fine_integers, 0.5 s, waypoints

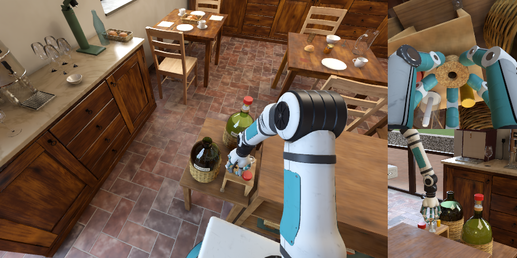R 509 165 187, 0 0 -100, 93 36 0, 42, tips 0 -29 146, 28 -9 147, 17 23 147, -17 23 147, -28 -9 147. Camera 14 216 1041, 60 23 -77, 37 -93 0
50893,16451,18678,17810,25866,17,4212,0,-2932,14646,2772,-927,14663,1701,2340,14668,-1702,2339,14668,-2767,-921,14660

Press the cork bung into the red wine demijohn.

50901,16540,20504,17810,25866,19,2239,0,-21,12890,-1096,383,11772,-742,-942,11776,674,-951,11902,1053,273,11886
